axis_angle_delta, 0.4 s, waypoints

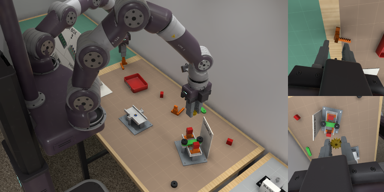R 391 -372 262, 1 -1 -100, -100 8 -1, 26. L 558 347 83, -1 1 -100, -29 -96 0, 34. Base. Camera -235 -892 1001, 47 60 -65, 80 -60 1

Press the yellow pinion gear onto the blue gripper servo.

right position: -8.1 8.1 -0.5; rotation: 0.01 0.03 1.00 23.4; gripper: 0.0
left position: 0.0 0.0 0.0; rotation: 0.01 -1.00 -0.03 0.1
base: 0.0 0.0 0.0
